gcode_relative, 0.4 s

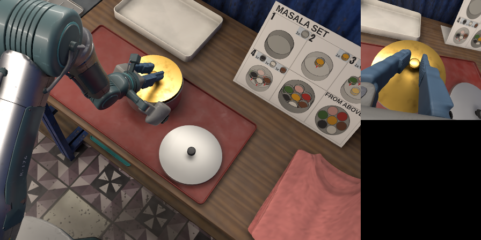R 697 -39 115, 77 -31 -55, -37 -93 0, 24. Base. Camera 109 -280 1050, 45 11 -89, 38 -92 7

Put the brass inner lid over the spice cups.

G91 G1 X1.1 Y0.8 Z-29.9 A0.0 B0.0 C0.0 S19.7
